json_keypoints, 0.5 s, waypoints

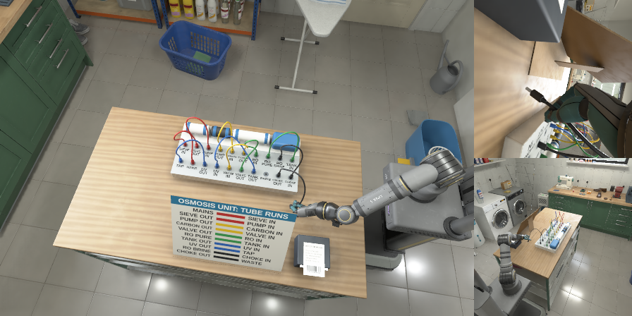R 579 177 77, 38 -64 -67, 86 51 0, 0, tips 9 36 105, 15 40 105, 5 39 61. Base. Camera 769 577 1191, 6 -45 -89, -99 -16 2
{"arm": {"points": [533.1, 253.6, 157.8, 570.3, 172.2, 77.3, 587.5, 182.5, 77.3], "thumb": [9.4, 36.4, 105.1], "index": [14.6, 40.4, 104.7], "middle": [5.2, 38.5, 61.1]}, "base": [0.0, 0.0, 0.000]}

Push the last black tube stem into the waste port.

{"arm": {"points": [533.3, 254.4, 136.5, 570.6, 173.0, 56.0, 587.7, 183.3, 56.0], "thumb": [15.9, 64.1, 92.7], "index": [19.0, 18.7, 92.4], "middle": [5.6, 37.0, 59.5]}, "base": [0.0, 0.2, 0.000]}
